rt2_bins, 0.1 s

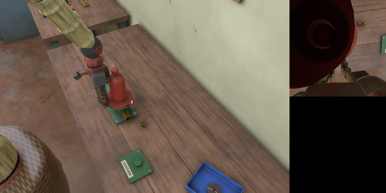R 505 56 116, 0 0 -100, -43 -90 0, 14. Camera 100 -603 902, 49 49 -72, 67 -74 -3

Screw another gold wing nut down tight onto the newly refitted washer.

0 128 128 128 128 128 128 199
